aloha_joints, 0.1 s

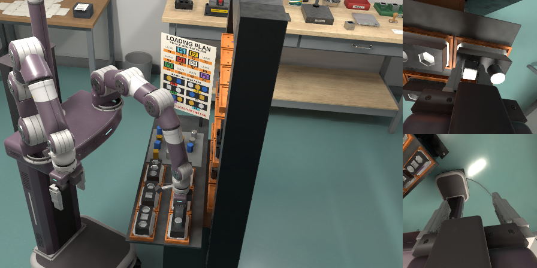R joints 26 -13 30 126 1 37 -26, 274 -291 360, 0 1 -100, -1 -100 -1, 94. L joints -15 67 15 76 0 21 40, 488 73 69, 0 0 -100, 42 -91 0, 34. Torso joints 737. Base. Camera 1049 -1012 1399, -33 72 -60, 88 47 7
[-0.264, 1.172, 0.265, 1.326, 0.000, 0.372, 0.692, 0.36, 0.452, -0.221, 0.525, 2.193, 0.012, 0.647, -0.453, 1.00, 0.737, 0.000, 0.000, 0.000]

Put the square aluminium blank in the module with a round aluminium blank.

[-0.265, 1.172, 0.265, 1.325, -0.004, 0.374, 0.697, 0.39, 0.452, -0.221, 0.525, 2.192, 0.012, 0.647, -0.453, 1.00, 0.737, 0.000, 0.000, 0.000]
